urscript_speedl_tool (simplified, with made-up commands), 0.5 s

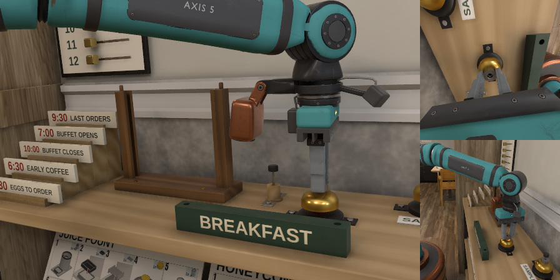R 158 206 649, 0 100 0, -38 0 -92, 26. Camera 1129, -1 20 98, 100 7 0

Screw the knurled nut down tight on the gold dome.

speedl(in_tool([0.000, 0.001, 0.000, 0.00, 0.00, 2.09]), a=5)
rq_move(255)
